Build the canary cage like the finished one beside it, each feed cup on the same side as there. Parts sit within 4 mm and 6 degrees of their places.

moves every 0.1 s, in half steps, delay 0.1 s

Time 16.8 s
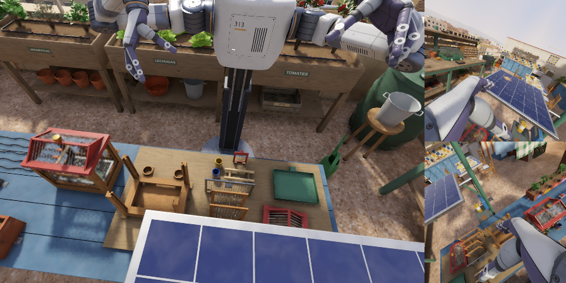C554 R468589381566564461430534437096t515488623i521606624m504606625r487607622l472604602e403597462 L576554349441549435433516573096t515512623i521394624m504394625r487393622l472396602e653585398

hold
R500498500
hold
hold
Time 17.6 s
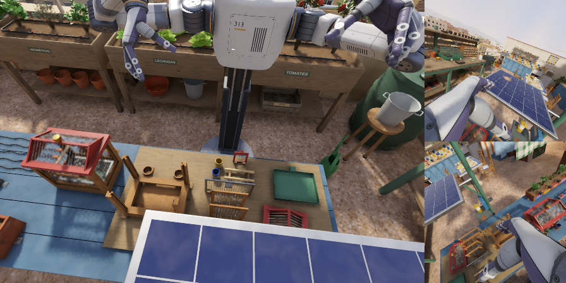C554 R466589381566564461430533437096t515488623i521606624m504606625r487607622l472604602e397597463 L574554349441548436433515573096t515512623i521394624m504394625r487393622l472396602e647585398

B500444491
B500439491
B500440491
B501447492
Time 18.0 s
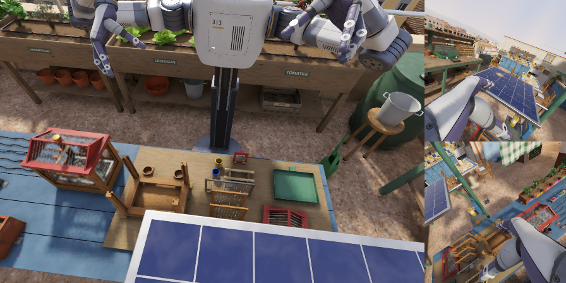C554 R438589386565564459428534439096t515488623i521606624m504606625r487607622l472604602e373597470 L544554350440549437435516575096t515512623i521394624m504394625r487393622l472396602e621585398

B501458493
B501474496
B500490498
hold
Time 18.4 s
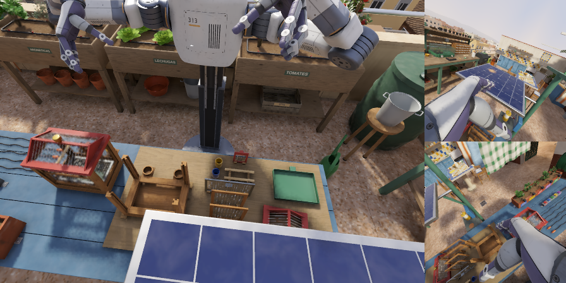C554 R420590389565564458428534440096t515488623i521606624m504606625r487607622l472604602e360597473 L526554352439549438436516575096t515512623i521394624m504394625r487393622l472396602e607585398

hold
hold
hold
hold
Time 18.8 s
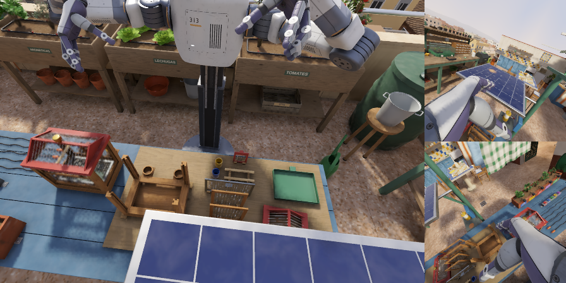C554 R424589389564564458427533440096t515488623i521606624m504606625r487607622l472604602e361597473 L530554351438548438436515575096t515512623i521394624m504394625r487393622l472396602e608585398

hold
hold
hold
hold
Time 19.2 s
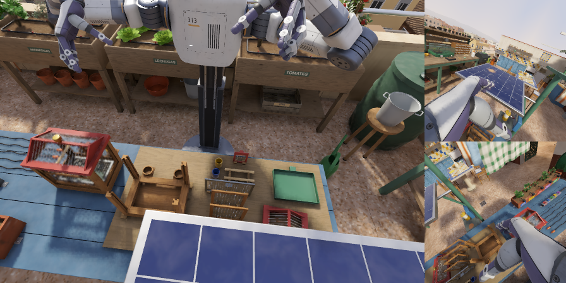C554 R422589389564564458427534440096t515488623i521606624m504606625r487607622l472604602e361597473 L527554352438549438436516576096t515512623i521394624m504394625r487393622l472396602e607585398

hold
hold
Li501500500r500511501l500502501
Li502500500m501500500r500542494l502524507
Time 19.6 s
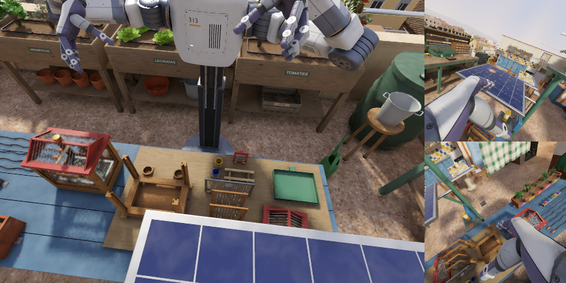C554 R422589389564564458427534440096t515488623i521606624m504606625r487607622l472604602e361597473 L528554351438549438436515576096t515512623i521394624m504394625r487394622l472396602e607585398

Li502500500m502500500r502563467l506554496
Lr503549448l507560467
Ll504536455
Ll501509467
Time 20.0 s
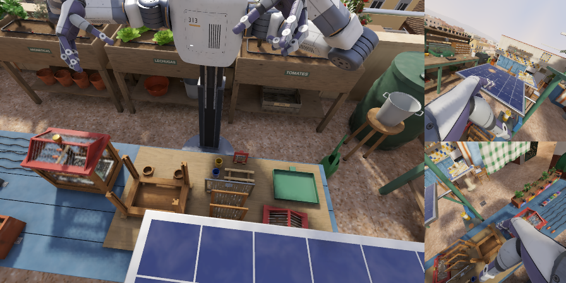C554 R422589389564564458427534440096t515488623i521606624m504606625r487607622l472604602e361597473 L528554352438549438436515576096t515512623i523394624m506394625r490460579l478460584e607585398

Ll500499488
Lr500499495l501500495
Ll501499496
Ri501500500r500489501l500498501 Lr500500498l501500498
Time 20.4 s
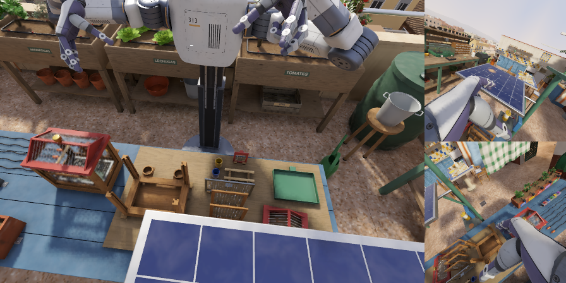C554 R422589389564564458427534440096t515488623i521606624m504606625r487607622l472604602e361597473 L528554352438549438436515576096t515512623i523394624m506394625r490460568l479462561e607585398

Ri502500500m501500500r500458494l502476507 Lr500500499l500499499
Ri502500500m502500500r502437467l506446496
Rm502500500r503452448l507440467
Rl504464455
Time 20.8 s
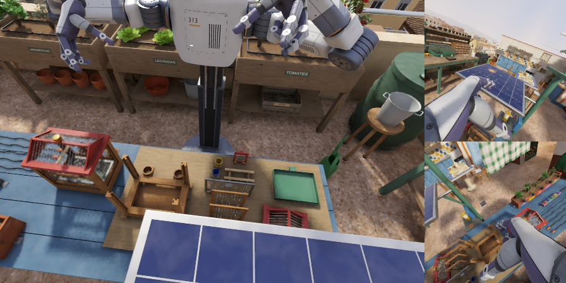C554 R422589389564564458427534440096t515488623i523605624m505606625r489548600l476560604e361597473 L528554352438549438436515576096t515512623i523394624m506394625r490460566l479461560e607585398

Rl501491467
Rl500501486
Rr500500495l501501494
R502500500
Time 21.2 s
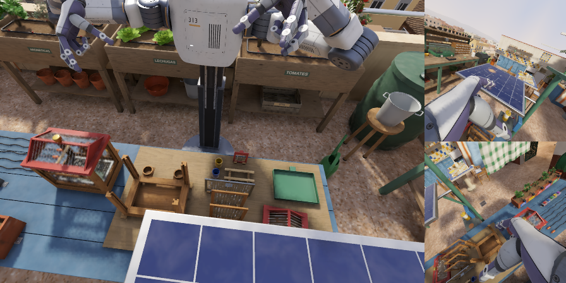C554 R422589389564564458427534440096t515488623i523606624m506606625r490540570l478538562e361597473 L528554352438549438436515576096t515512623i523394624m506394625r490460566l479461560e607585398

R508502498500498496500r500500498
R518506496502496490500r500500499
R532508493504494484500
R546510489504492476500
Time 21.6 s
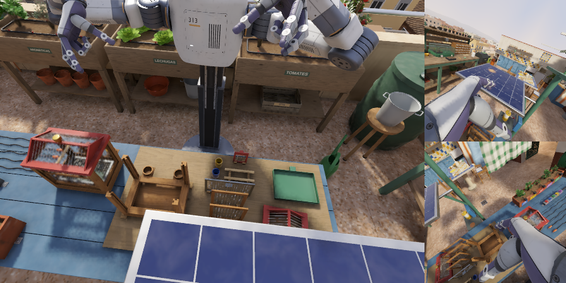C554 R425590388568562460430537439096t515488623i523606624m506606625r490540566l479539560e361598472 L528554352438549438436515576096t515512623i523394624m506394625r490460566l479461560e607585398

R560514489507490468500e504518476
R570516491509488462500e507524470
R580514494513486454500e507528466
R588510496517486446500e507534466
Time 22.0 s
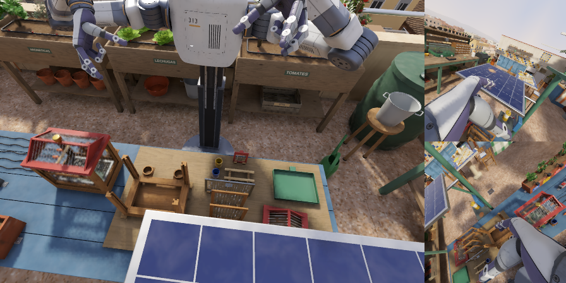C554 R438592387583546468445555437096t515488623i523606624m506606625r490540566l479539559e362602466 L528554352438549438436515576096t515512623i523394624m506394625r490460566l479461560e607585398

R592506500523488438500e509542464
R594500504527488431500e515548462
R590494506534490425500e517556466
R582486508542490419500e521566468
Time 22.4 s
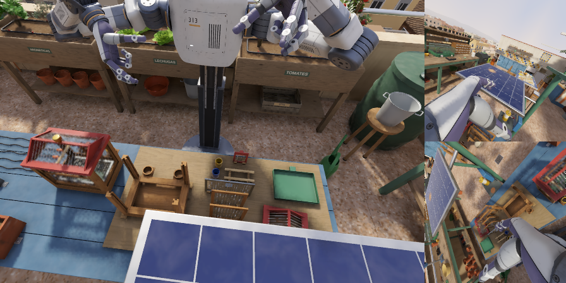C554 R457591388598510481481582446096t515488623i523606624m506606625r490540566l479539559e365612458 L528554351438549438436515576096t515512623i523394624m506394625r490460566l479461560e607585398

R572478507550492413500e525574473
R556472501556494409500e528580481
R538468495564496405500e534588489
R516468486572496401500e540596499
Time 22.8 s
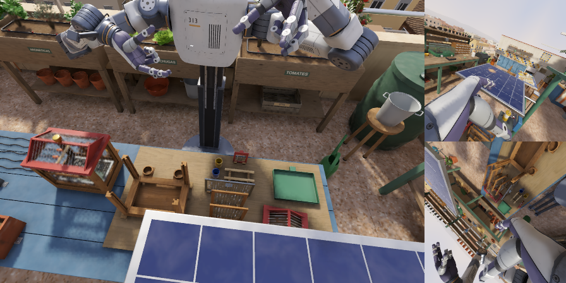C554 R471584388588458479538590479096t515488623i523606624m506606625r490540566l479539559e370627454 L528554351438549438436515576096t515512623i523394624m506394625r490460566l479461560e607585398

R494472478578496398500e546602509
R475482467582496396500e552604519
R455498457584496394500e557602531
R435522449588496394500e563600543
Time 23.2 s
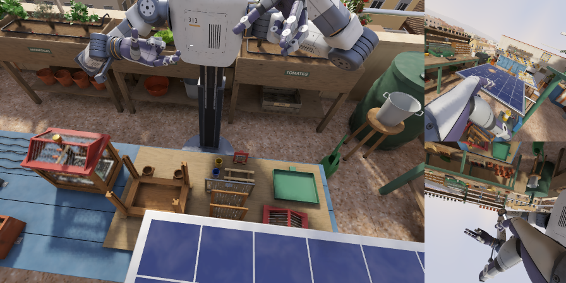C554 R467578382546429446589542521096t515488623i523606624m506606625r490540566l479539559e380647457 L528554351438549438436515576096t515512623i523394624m506394625r490460566l479461560e607585398

R421548444588496394500e567596557
R413574444588496392500
R409600450586498392500
R409624460582502394500
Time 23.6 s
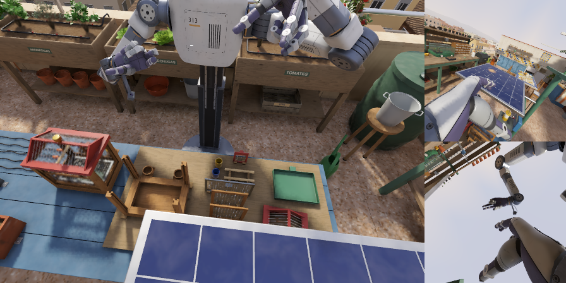C554 R449590369503459409586455523096t515488623i523606624m506606625r490540566l479539559e393665470 L528554351438549438436515576096t515512623i523394624m506394625r490460566l479461560e608585398

R415644474580506396500
R422658490576508400500
R432666509572510403500e572534592
R443668525566514407500e570522591
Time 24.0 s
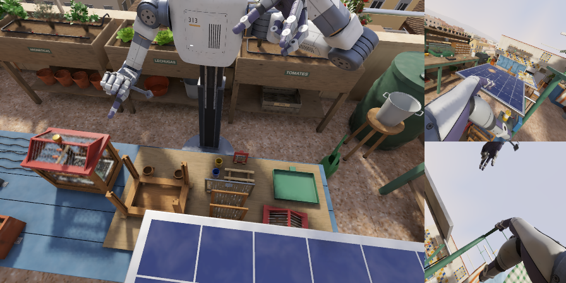C554 R432622364491518402533408480096t515488623i523606624m506606625r490540566l479539559e409675488 L528554351438549438436515576096t515512623i523394624m506394625r490460566l479461560e608585398

R457664539562516413500e568514587
R467658551558518417500e568506583
R477646562552520425500e562500577
R487628566545520435500
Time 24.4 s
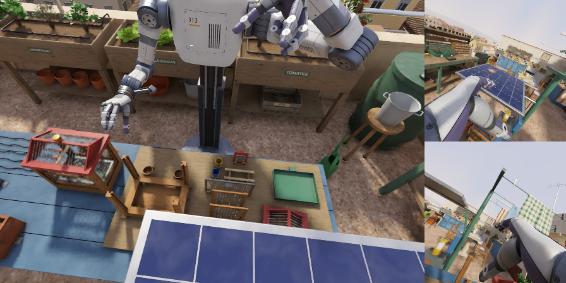C554 R424657373506559419474423442096t515488623i523606624m506606625r490540566l479539559e422676506 L528554352438549438436515576096t515512623i523394624m506394625r490460566l479461560e608585398

R493612568541520443500
R497598566537518451500
R501580558531516459500
R503564550525514467500
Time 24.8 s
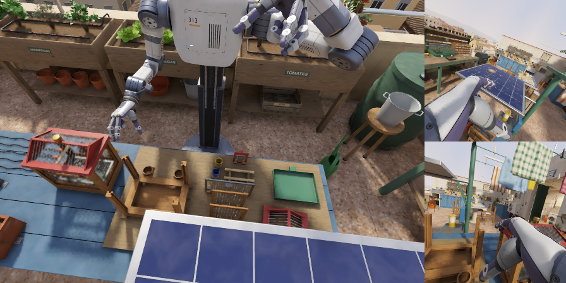C554 R423680388523573436442458431096t515488623i523606624m506606625r490540566l479539559e431674517 L528554352438549438436515576096t515512623i523394624m506394625r490460566l479461560e608585398

R503546540521512474500
R501532530514508482500
R502518516508504490500
hold
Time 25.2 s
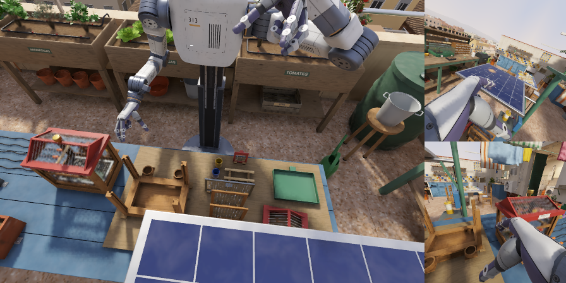C554 R424689396531576443431477431096t515488623i523606624m506606625r490540566l479539559e434672521 L528554352438549438436515576096t515512623i523394624m506394625r490460566l479461560e608585398

R500502502
R500500500
hold
hold
Re480496502
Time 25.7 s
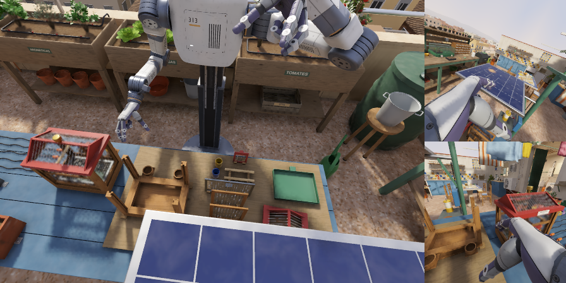C554 R424689396532577444431478431096t515488623i523606624m506606625r490540566l479539559e434672521 L528554352438549438436515576096t515512623i523394624m506394625r490460566l479461560e608585398

Re450488507
Re428480506
Re422474504
Re424472500
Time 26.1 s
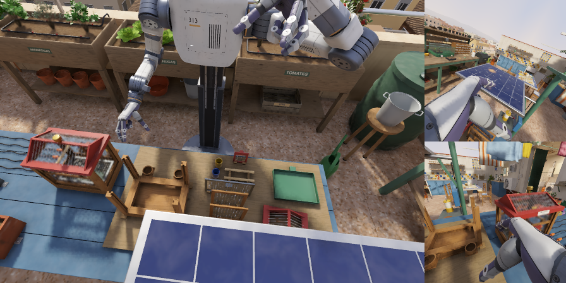C554 R424689396531577444431478431096t515488623i523606624m506606625r490540566l479539559e422669523 L528554352438549438436515576096t515512623i523394624m506394625r490460566l479461560e607585398

Re424470496
Re426470492
Re424466488
Re426464484
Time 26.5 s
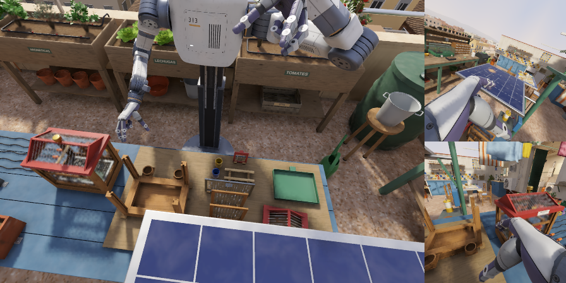C554 R424689396531577444431478431096t515488623i523606624m506606625r490540566l479539559e407663521 L528554352438549438436515576096t515512623i523394624m506394625r490460566l479461560e607585398

Re428464481
Re430462477
Re433460473
Re433456467
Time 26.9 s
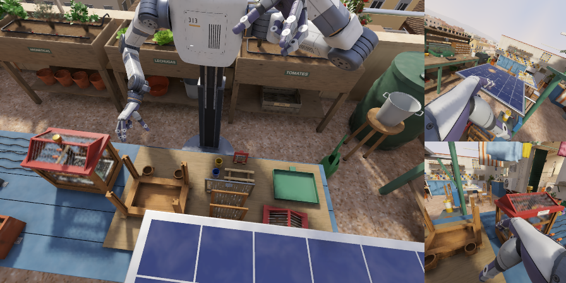C554 R424689396531577444431478431096t515488623i523606624m506606625r490540566l479539559e393655517 L528554352438549438436515576096t515512623i523394624m506394625r490460566l479461560e607585398

Re435454463
Re437452459
Re443454457
Re447454453
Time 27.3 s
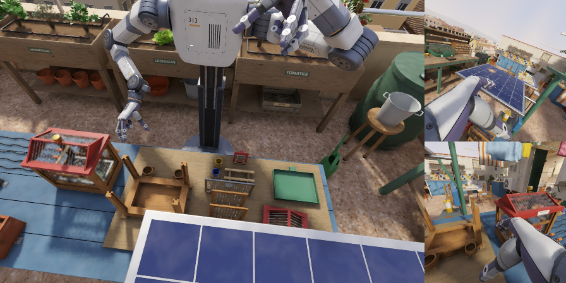C554 R424689396531576444431478431096t515488623i523606624m506606625r490540566l479539559e381646509 L528554352438549438436515576096t515512623i523394624m506394625r490460566l479461560e607585398

Re453454451
Re457454453
Re463458451
Re469462453
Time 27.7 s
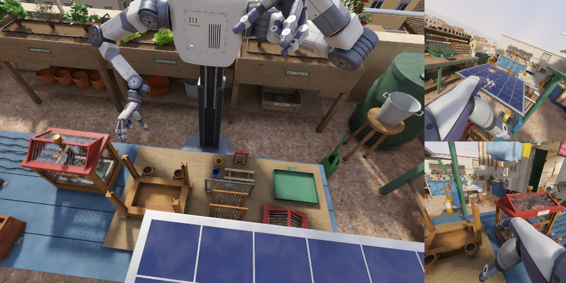C554 R424689396531576444431478431096t515488623i523606624m506606625r490540566l479539559e372637499 L528554352438549438436515576096t515512623i523394624m506394625r490460566l479461560e607585398

Re473464455
Re479468460
Re483470464
Re487474466
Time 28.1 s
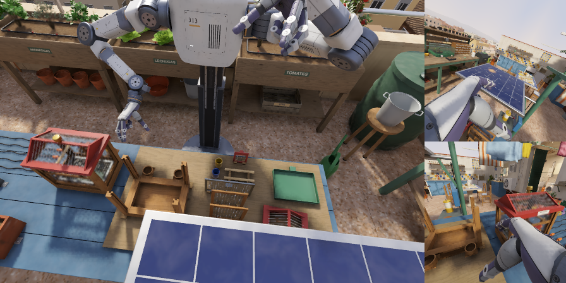C554 R424689396531576444431478431096t515488623i523606624m506606625r490540566l479539559e367630491 L528554351438549438436515576096t515512623i523394624m506394625r490460566l479461560e607585398

Re489476466
Re489478470
Re491478472
Re493480472
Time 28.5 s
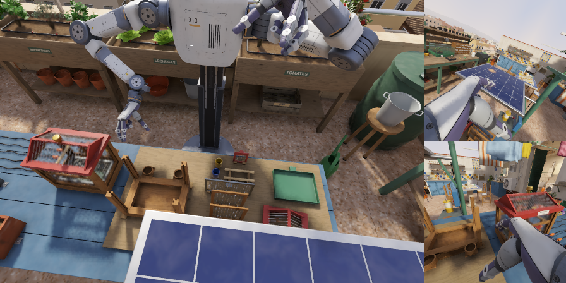C554 R424689396532576444431478431096t515488623i523606624m506606625r490540566l479539559e365625485 L528554351438549438436515576096t515512623i523394624m506394625r490460566l479461560e607585398

R506500498502502500500t500511501i500485501m500488500 L504506502t500489501i500515501m500512500
R520504494 L510518502502502498500
R546508489506504500500t500514501i500488500m500488500e519550470 L520540506502504494500t500486501i500512500m500512500
R572514480508508500500t500512500i501489500m500488500e535582451 L534566509504508490500t500488500i501511500m500512500
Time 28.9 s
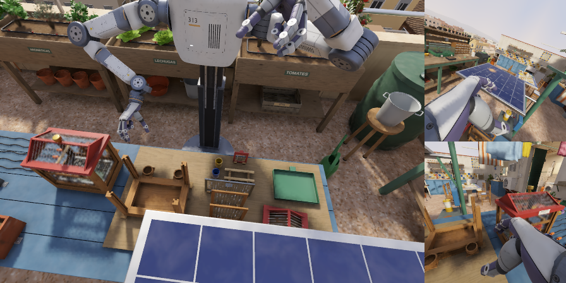C554 R428690395531578445430479432077t515500624i523590625m506594625r490540566l479539559e366629480 L530558352439550439438516576077t515500624i523410625m506406625r490460566l479461560e610587400

R595518472510512500500t500512500i501490500m500488500 L544584511504510486500t500488500i501512500m500512500
R607522470512512498500t500504500i500495500m500494500 L552594511506510486500t500488500i500505500m500512500
R609520470514512498500t500504500i500497500m500495500e588612428 L552596513506512484500t500496500i500505500m500505500
R607520470514512500500t500500499i500499500m500499500e598600424 L550596515506512484500t500497500i500503500m500504500
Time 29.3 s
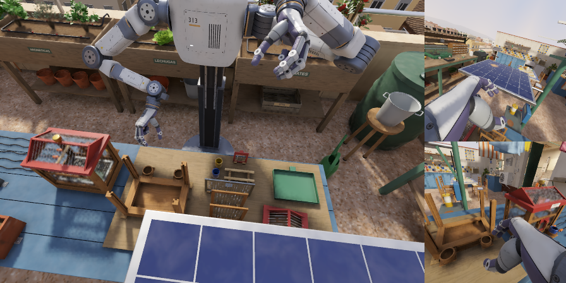C554 R448694389527582449424485436058t515510625i524581625m506583625r490540566l479539559e380651467 L539576355440558446445519581052t515487625i524420626m506420625r490460566l479461560e624597412

R609520470512512500500t500512499i499494499m500494499r500501499l500500499e610588424 L548596517506512484500t500501500i500501500m500501500
R609522470512512500500t500503500i500499500m500498500r500501500l499500500e615574432 L548598515506510486500t500489499i499505500m500507499r500499499l500500499
R609522470512512500500t501514499i499494500m500493499r500500499l500500499e621564437 L550600515506510484500t500498500i500501500m500501500r500499500l500501500
R609522470512512500500t500497500i500503500m500501500r500500501l500500501e623552441 L552598515506510484500t501489499i500506499m500505499r500500499l500500499
